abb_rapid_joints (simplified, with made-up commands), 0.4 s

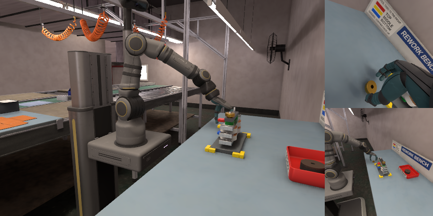R joints 7 -1 40 123 -37 31 61, 426 185 32, 0 0 -100, 100 0 0, 45, tips 13 10 105, 18 68 105, 3 68 105. Torso joints 424. Base. Camera 582 -698 258, -45 87 -19, 89 46 0
MoveAbsJ [7.0,-0.9,39.8,122.9,-37.1,31.2,60.7], v10, fine, tool0;
g_MoveTo 45.0;
Set_thumb [12.6,10.5,104.8];
Set_index [17.9,68.1,105.2];
Set_middle [3.2,68.0,105.4];
Set_torso [424.3];
Set_base [0.0,0.0,0.0];

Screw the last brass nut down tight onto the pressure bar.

MoveAbsJ [7.0,-0.2,39.8,123.5,-39.0,30.4,62.4], v10, fine, tool0;
g_MoveTo 44.0;
Set_thumb [12.8,10.8,104.8];
Set_index [17.9,67.1,105.2];
Set_middle [3.2,67.0,105.4];
